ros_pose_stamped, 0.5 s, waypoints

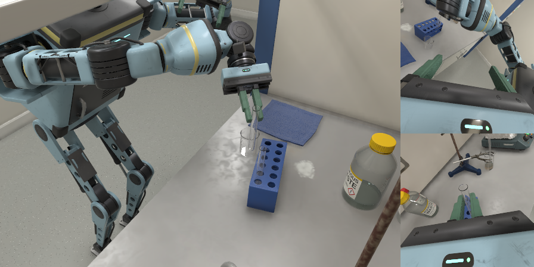R 691 -93 218, 58 -63 -52, -76 -65 -6, 15. L 390 154 321, 32 -84 -44, -79 -49 36, 110. Camera 931 -702 672, -42 66 -62, 85 53 -1
right_pose: {position: {x: 0.6913, y: -0.0928, z: 0.2176}, orientation: {x: 0.786, y: -0.378, z: 0.454, w: 0.181}}
right_gripper: {position: 0.0148}
left_pose: {position: {x: 0.3897, y: 0.1544, z: 0.3207}, orientation: {x: 0.781, y: -0.328, z: 0.367, w: 0.384}}
left_gripper: {position: 0.1100}

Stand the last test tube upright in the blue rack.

right_pose: {position: {x: 0.7102, y: -0.0515, z: 0.2113}, orientation: {x: 0.760, y: -0.311, z: 0.528, w: 0.218}}
right_gripper: {position: 0.0000}
left_pose: {position: {x: 0.3898, y: 0.1544, z: 0.3206}, orientation: {x: 0.781, y: -0.328, z: 0.367, w: 0.384}}
